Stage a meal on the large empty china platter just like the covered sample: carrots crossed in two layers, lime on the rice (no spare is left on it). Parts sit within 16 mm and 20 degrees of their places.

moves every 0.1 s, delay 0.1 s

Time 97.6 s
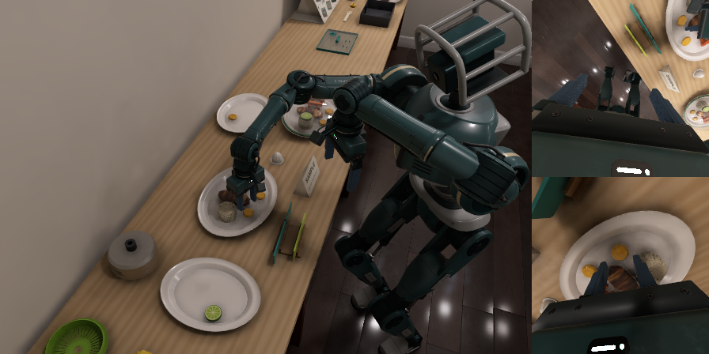C544 R484742480500600500425499434044e526680544 L544683445499600500466500594110e601642398

R487461515501513500500
R488472513501509500500
R492483509500514500500
R496493504500527500500
R499498501500533500500
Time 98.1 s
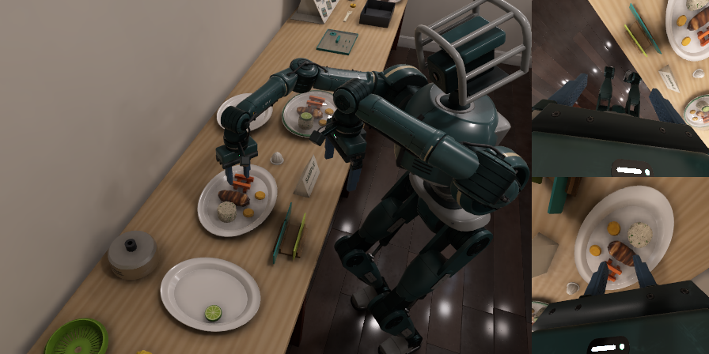C544 R479726487500600500410500456044e527675545 L544683445499600500466500594110e601642398

R500500500500529500500
R500500500500519500500
R500501500500509500500
hold
hold
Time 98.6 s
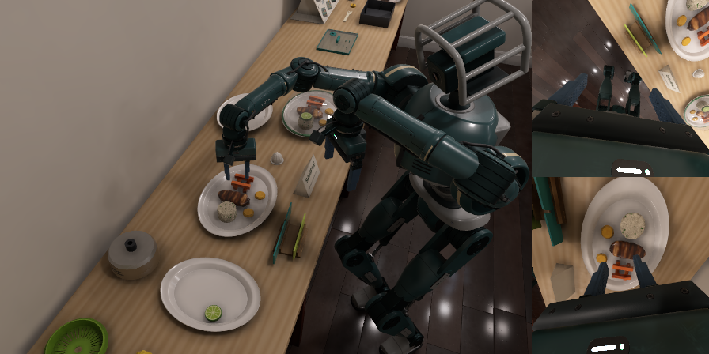C544 R479726487500600500400500492044e527674545 L544683445499600500466500594110e601642398

R500500500
B502502503
B509509512
B517518525
B524525535
B528530541
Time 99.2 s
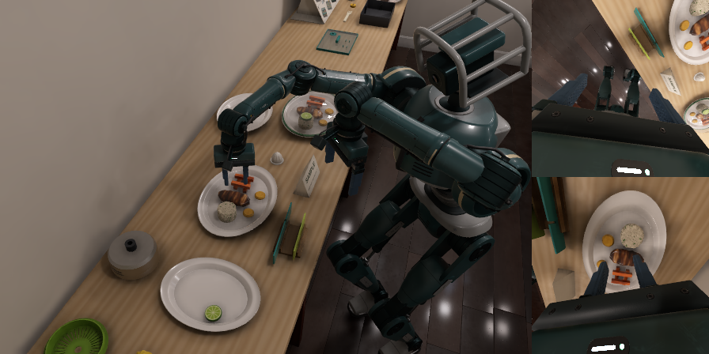C544 R477726474500600500401500487044e521674530 L544683435499600499462500592110e604642388

B528530541
B524526536
B518519527
B510510515
B506506509
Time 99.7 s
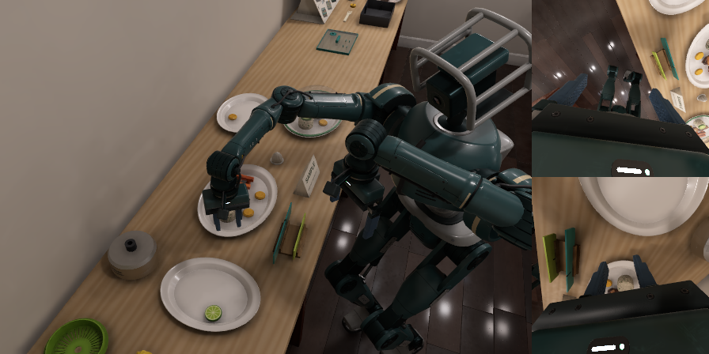C544 R475726436500600500403500474044e512674501 L546683406499600500450500587110e611642370

B512509516
B525518531
B535525543
B538529546
B534526542
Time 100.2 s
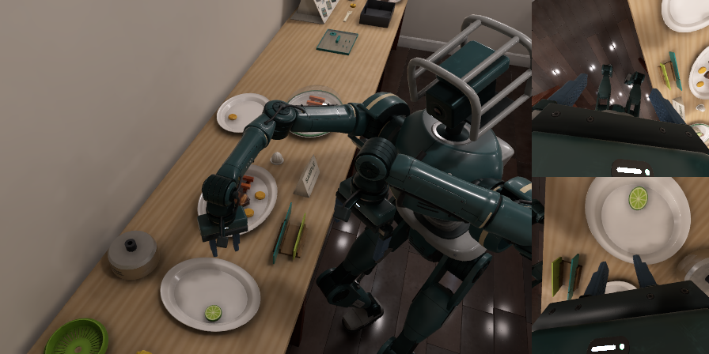C544 R474726409500600500406500465044e504674473 L548683386499600499442500581110e617642354

B526520532
B514510518
hold
hold
hold
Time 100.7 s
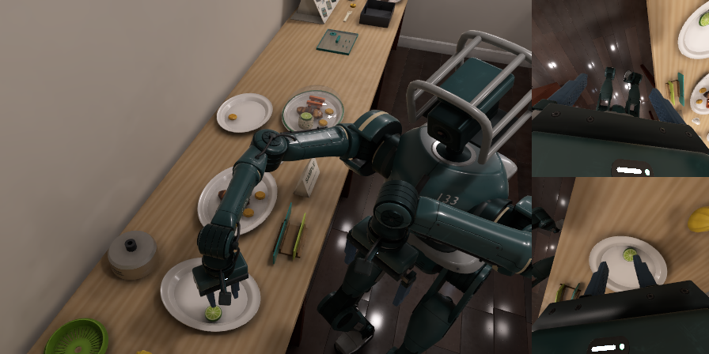C544 R476726386500600500409500458044e500674457 L551683370499600500435500576110e621642346

hold
hold
hold
R495508504500504500508
R489516507500508500500
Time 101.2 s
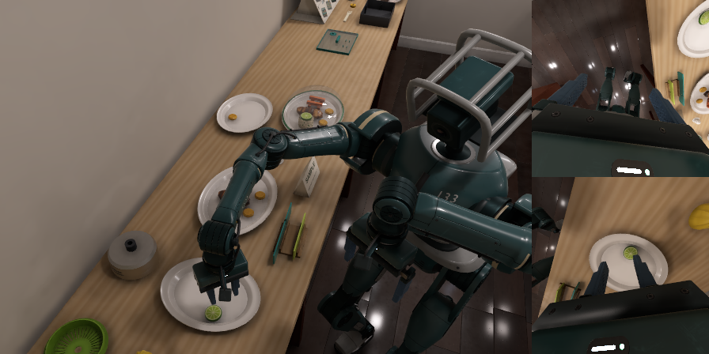C544 R476726387500600500409500458044e500675458 L551683370499600499436500576110e621642346

R485524510500512500500
R484526511500514500500
R485529510500515500500
R488529508500514500500
R492526505500510500500
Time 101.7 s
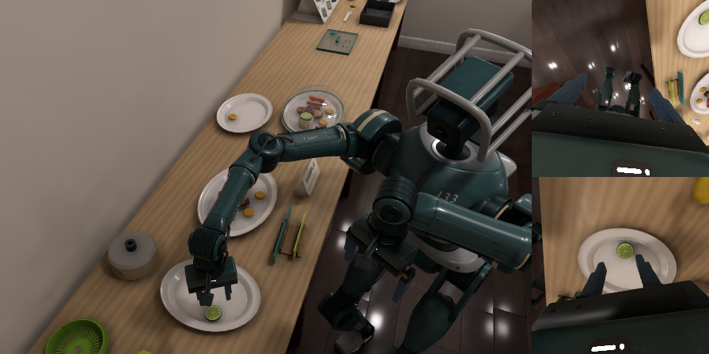C544 R468740392500600500402500481052e498682460 L551683370499600499436500576110e621642346

R496520502
R499511500
hold
hold
hold
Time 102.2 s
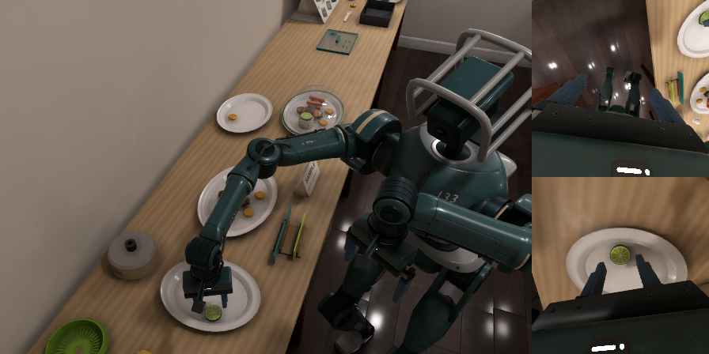C544 R466747393500600500401500487052e498685460 L551683370499600499436500576110e621642346

hold
R500511501
R500521502500501501500
R500524502
R500519501
R500512500
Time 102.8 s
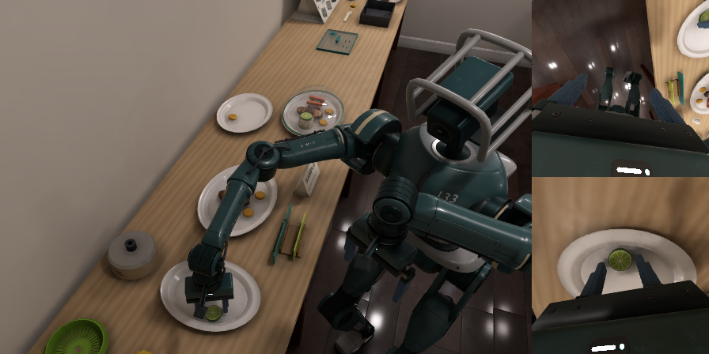C544 R466755393499600500401499488052e497689461 L551683370499600499436500576110e621642346

R500508500
hold
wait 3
R500501500500500500488
hold
hold
